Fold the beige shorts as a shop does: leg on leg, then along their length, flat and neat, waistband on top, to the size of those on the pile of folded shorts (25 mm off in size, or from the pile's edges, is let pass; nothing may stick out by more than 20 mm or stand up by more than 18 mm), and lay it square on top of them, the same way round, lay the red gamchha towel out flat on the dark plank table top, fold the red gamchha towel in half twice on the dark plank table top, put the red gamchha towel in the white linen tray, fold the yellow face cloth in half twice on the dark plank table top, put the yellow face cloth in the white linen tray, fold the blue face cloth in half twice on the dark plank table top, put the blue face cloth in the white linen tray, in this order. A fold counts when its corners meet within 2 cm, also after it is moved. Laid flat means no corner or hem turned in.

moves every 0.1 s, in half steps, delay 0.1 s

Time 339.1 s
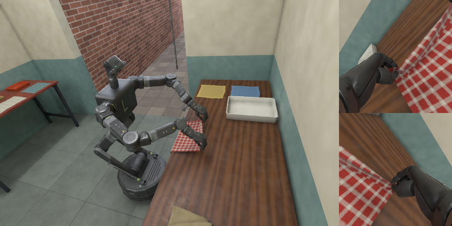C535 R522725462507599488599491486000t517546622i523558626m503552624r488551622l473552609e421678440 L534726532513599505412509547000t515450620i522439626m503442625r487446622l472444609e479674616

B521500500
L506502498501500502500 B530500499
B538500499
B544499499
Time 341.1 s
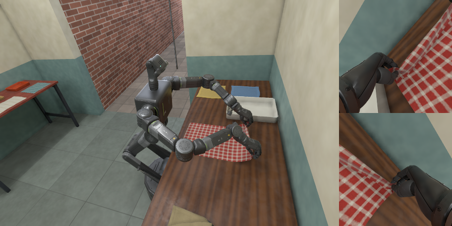C535 R596725437507599488599491486000t517546622i523558626m503552624r488551622l473552609e494678415 L608726507512599505412509547000t515450620i522439626m503442625r487446622l472444609e554674591

hold
hold
hold
hold
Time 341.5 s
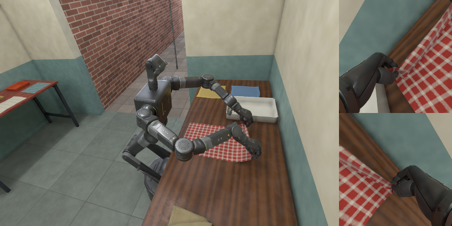C535 R596725437507599488599491486000t517546622i523558626m503552624r488551622l473552609e494678415 L609726507512599505412508547000t515450620i522439626m503442625r487446622l472444609e553674591

hold
hold
hold
hold
R498484501499500498500 L500486500499500498500
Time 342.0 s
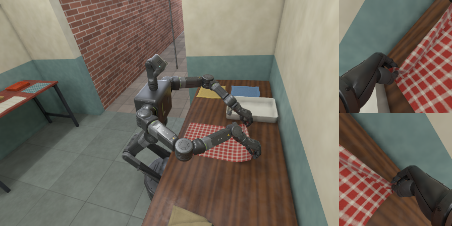C535 R595725437507599488599491486000t517546622i523558626m503552624r488551622l473552609e494678415 L608726507512599505412509547000t515450620i522439626m503442625r487446622l472444609e553674591

R497468503499500496500 L500474500499500496500
R497448503498500494500 L503456501498500492500
R494436502498500492500 L503448501498498492500
R494430502497500490500 L504440501497498490500
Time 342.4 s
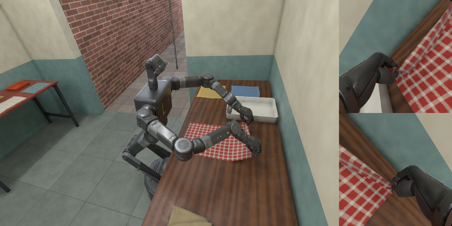C535 R595718437510599488598489486000t517546622i523558626m503552624r488551622l473552609e494676414 L609721506516599504413512547000t515450620i522439626m503442625r487446622l472444609e554672591

R494428502496498489500 L504440501496500489500
R497430503496498489500 L506438500496500489500
R496428501496500489500e495472491 L504438499496500489500e501474504
R497428503496500487500e496470493 L504436499496500487500e501472504
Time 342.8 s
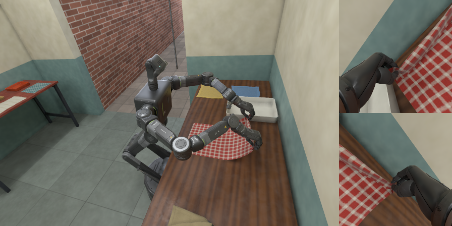C535 R595704437517597485597481487000t517546622i523558626m503552624r488551622l473552609e492672412 L611709506522597502413519546000t515450620i522439626m503442625r487446622l472444609e554669593

R496428501496500487500 L504438499496500487500e499476509
R496428501495500485500 L502438499495500485500e499480504
R496428501495500485500 L504436501495500485500
R498430501494500483500 L504434501494500483500
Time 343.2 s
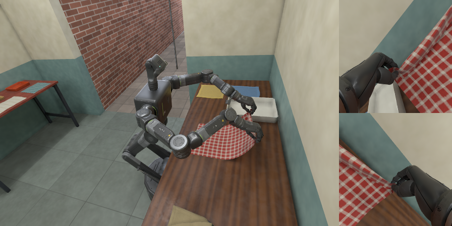C535 R595691437526595482595471487000t517546622i523558626m503552624r488551622l473552609e491666410 L612697506532595499416529546000t515450620i522439626m503442625r487446622l472444609e554664594

R499428503494500483500 L502436499494500483500
R498428501494500483500 L502436499494500483500
R496428501494500483500 L502434499494500483500
R498430501494500483500 L504434499494500483500e499478503
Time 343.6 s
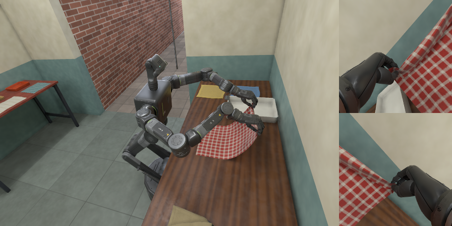C535 R596677437537590479591460489000t517546622i523558626m503552624r488551622l473552609e490663409 L613685505542590495420540544000t515450620i522439626m503442625r487446622l472444609e553660595

R498432501494500483500e497478497 L504436499494500483500e498478501
R500430500494500483500e497476499 L506436498494500483500e498480501
R500430500494500483500 L506434498494500483500e499480496
R500428500495500485500 L508432498494500483500
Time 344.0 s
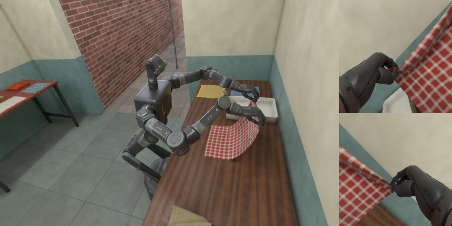C535 R596663437547585476586450490000t517546622i523558626m503552624r488551622l473552609e489659409 L615672505553585492425551543000t515450620i522439626m503442625r487446622l472444609e553656596

R501428502495500485500 L508432498495500485500
R504426499495500485500 L510430497495500485500
R506428498495500485500 L510430497495500485500
R508426498495500485500 L512430498495500485500
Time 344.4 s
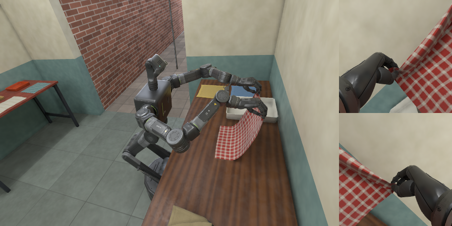C535 R597649436556579473580441492000t517546622i523558626m503552624r488551622l473552609e489655409 L618658504561578489431560541000t515450620i522439626m504442625r487446622l472444609e553653595

R510428499495500485500 L514432498496500487500i498521492e498474488
R512430498495500485500 L516432497495500485500t504479488
R511430496495500485500e508472512 L515432495495500485500
R513434496495500485500 L517436494495500485500m501508496
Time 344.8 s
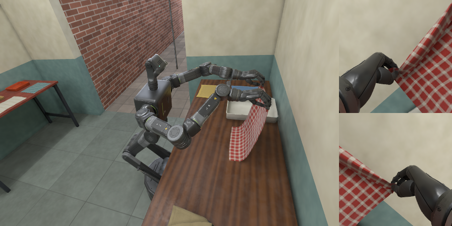C535 R600635435563572470574433494000t517546622i523558626m503552624r488551622l473552609e491651411 L621645503568572487437567539000t514450620i520439626m503442625r487446622l472444609e552648593

R517438494495500485500 L521438493495500485500t505478488
R521442493495500485500 L525442494495500485500
R525444492495500485500 L529446491495500485500
R533448491495500485500 L534448489495500485500i500522491r500501500e501486470
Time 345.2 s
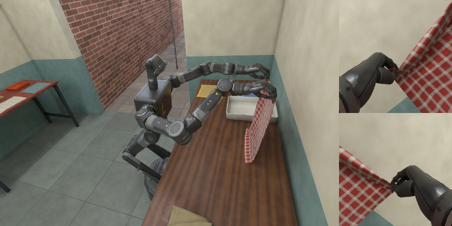C535 R604623434570564468567426497000t517546622i523558626m503552624r488551622l473552609e493647414 L626634501575564485444574537000t514450620i520439626m503442625r487446622l472444609e552646590

R540452487495500485500 L542452488495500485500l500501500e500486468
R548456485495500485500 L548456485495500485500
R551458483495500485500 L552460485495500485500
R546464487496500487500 L544464486496500487500
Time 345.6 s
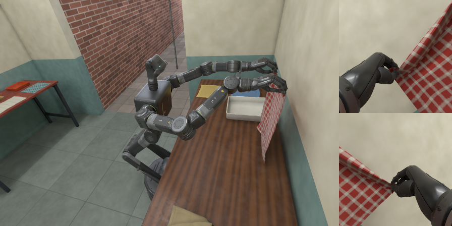C535 R613614431575556466560420499000t517546622i523558626m503552624r488551622l473552609e497644419 L635625498581556483451580534000t515450620i522439626m503442625r487447622l472445609e552643584

R532474489497500490500 L531474492497500490500
R515486495 L515484495
hold
R498496501499500498500 L496496501499500498500
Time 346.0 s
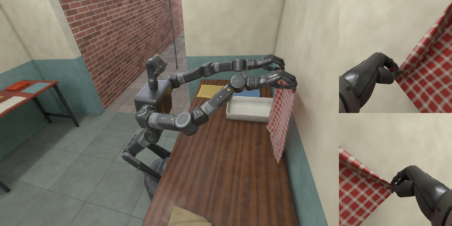C535 R620610429578552466556417500000t517546622i523558626m503552624r488551622l473552609e501643425 L642620496584552482455583533000t515450620i522439626m503442625r487447622l472445609e552642578

hold
hold
hold
hold
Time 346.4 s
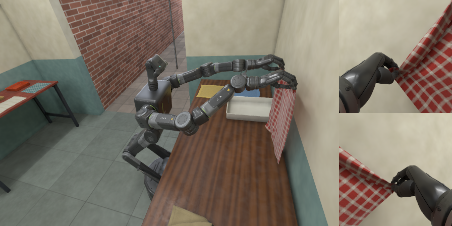C535 R620610429579551466555416501000t517546622i523558626m503552624r488551622l473552609e502643425 L642620496584551482456584533000t515450620i522439626m503442625r487447622l472445609e552643578

hold
hold
hold
R496498501
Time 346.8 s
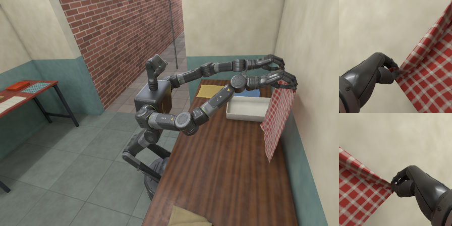C535 R620610429579552466555416501000t517546622i523558626m503552624r488551622l473552609e502643425 L642620496584551482456584533000t515450620i522439626m503442625r487447622l472445609e552643578

hold
hold
hold
hold
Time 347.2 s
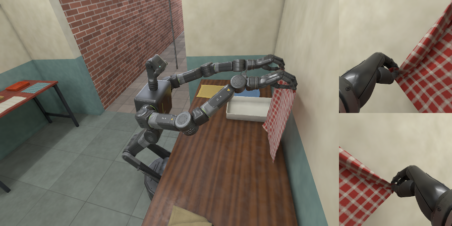C535 R620610429578552466555416500000t517546622i523558626m503552624r488551622l473552609e502643425 L642620496584551482456584533000t515450620i522439626m503442625r487447622l472445609e552643578

hold
hold
hold
hold
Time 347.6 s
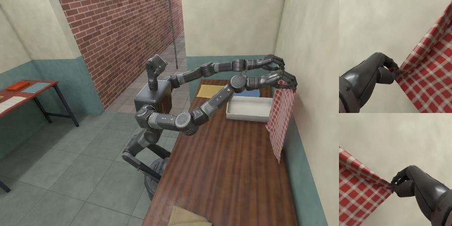C535 R620610429578552466555417500000t517546622i523558626m503552624r488551622l473552609e502643425 L642620496584551482456584533000t515450620i522439626m503442625r487447622l472445609e552643578

hold
hold
hold
hold
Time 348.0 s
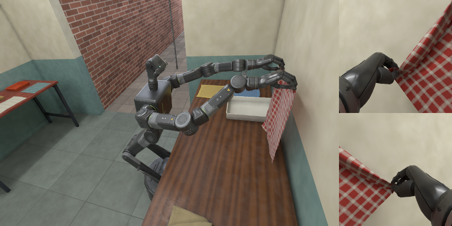C535 R620610429578552466555416500000t517546622i523558626m503552624r488551622l473552609e502643425 L642620496584551482456584533000t515450620i522439626m503442625r487447622l472445609e552643578

hold
hold
hold
hold
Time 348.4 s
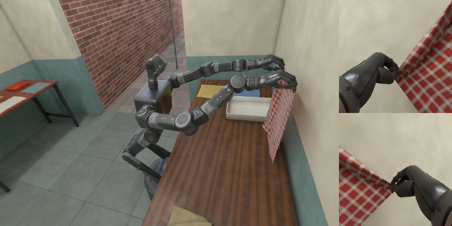C535 R620610429578552466555416500000t517546622i523558626m503552624r488551622l473552609e502643425 L642620496584551482456584533000t515450620i522439626m503442625r487447622l472445609e552643578

hold
hold
hold
hold
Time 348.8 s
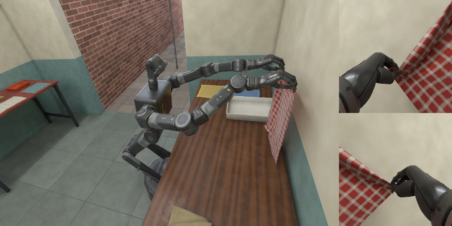C535 R620610429578552466555416500000t517546622i523558626m503552624r488551622l473552609e502643425 L642620496584551482456584533000t515450620i522439626m503442625r487447622l472445609e552643578

hold
hold
hold
hold
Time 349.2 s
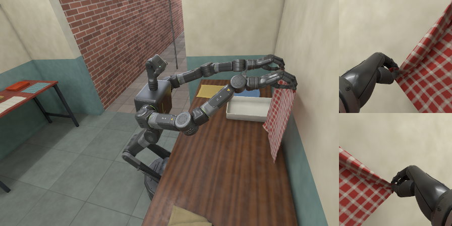C535 R620610429579552466555416500000t517546622i523558626m503552624r488551622l473552609e502643425 L642620496584551482456584533000t515450620i522439626m503442625r487447622l472445609e552643578

hold
hold
hold
hold
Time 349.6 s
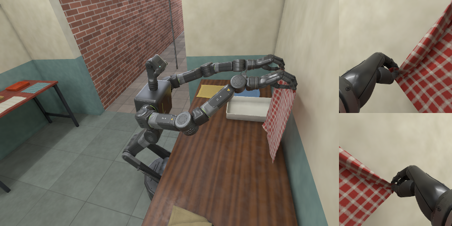C535 R620610429578552466555416500000t517546622i523558626m503552624r488551622l473552609e502643425 L642620496584551482456584533000t515450620i522439626m503442625r487447622l472445609e552643578

hold
hold
hold
hold
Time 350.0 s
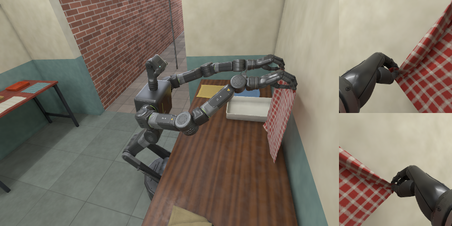C535 R620610429578552466555416500000t517546622i523558626m503552624r488551622l473552609e502643425 L642620496584551482456584533000t515450620i522439626m503442625r487447622l472445609e552643578

hold
hold
hold
hold
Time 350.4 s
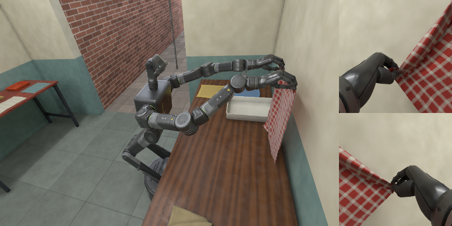C535 R620610429578552466555416500000t517546622i523558626m503552624r488551622l473552609e502643425 L642620496584551482456584533000t515450620i522439626m503442625r487447622l472445609e552643578

hold
hold
R495486504499500498500 L496486501
R493472504 L492472502497500499500
R492456507499500496500 L491456505497500497500
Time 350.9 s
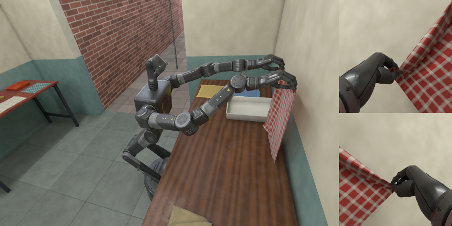C535 R620610429579551466555416501000t517546622i523558626m503552624r488551622l473552609e502643425 L642620496584551482456583533000t515450620i522439626m503442625r487447622l472445609e552642577

R490446508498500494500e499470515 L490448509496500495500
R491446511 L492446513e492474496
R494448513 L494448515499500496500e491474499
R497450524499500498500 L497448522e490470503
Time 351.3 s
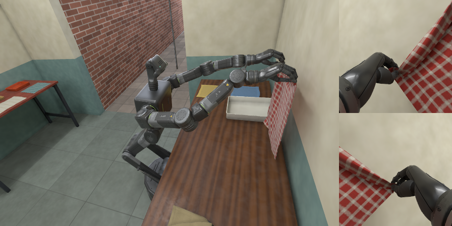C535 R619601430580549465553415501000t517546622i523558626m503552624r488551622l473552609e501637427 L640611497585549481458585531000t515450620i522439626m503442625r487447622l472445609e551639577

R502454533 L502456533
R508462544 L508462544
R510470549 L512470549
R510484551 L512482551
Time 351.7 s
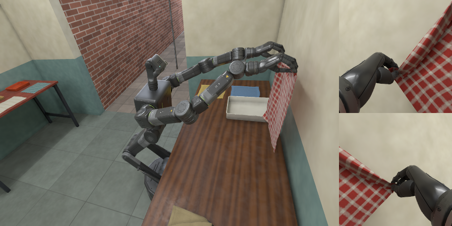C535 R620592436580548465552415501000t517546622i523558626m503552624r488551622l473552609e503631435 L641602503585548481459585531000t515450620i522439626m503442625r487447622l472445609e550634579

R512492549 L512492551
R512496551 L512496551
R512496551 L512498551
R510496545 L510498545
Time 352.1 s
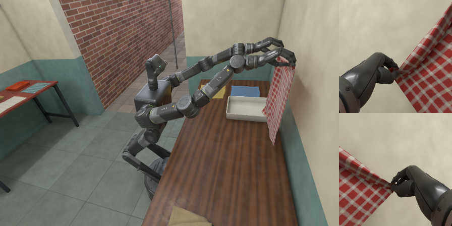C535 R623590446580548465552415502000t517546622i523558626m503552624r488551622l473552609e506629443 L644600513585548481459586531000t515450620i522439626m503442625r487447622l472445609e549634585

R507498534 L507498534
R501498516 L503498516
L499496504
hold
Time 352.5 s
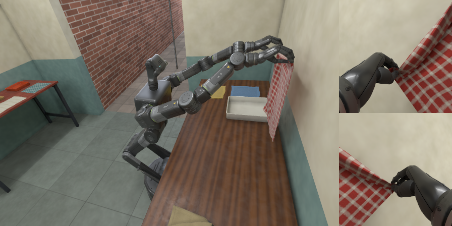C535 R625590453580548465552415502000t517546622i523558626m503552624r488551622l473552609e508628449 L647600520585548481459586531000t515450620i522439626m503442625r487447622l472445609e549635589

hold
R496498499
hold
L496498499
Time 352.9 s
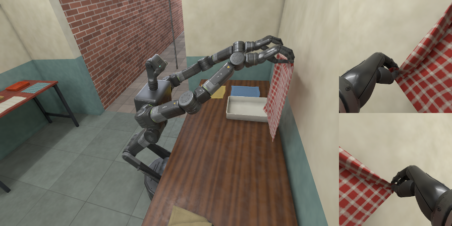C535 R625590453580548465552415502000t517546622i523558626m503552624r488551622l473552609e508628449 L647600520585548481459586531000t515450620i522439626m503442625r487447622l472445609e549635589

L493498498
R495498497
hold
hold
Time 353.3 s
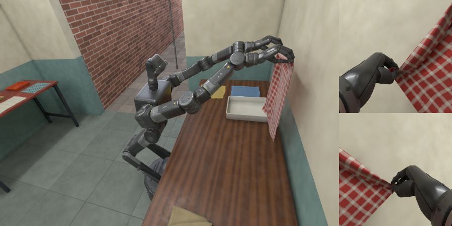C535 R625590453580548465552415502000t517546622i523558626m503552624r488551622l473552609e508628449 L646600520585548481459586531000t515450620i522439626m503442625r487447622l472445609e549635589

B500501500
B503509500
B508522500
B513535499
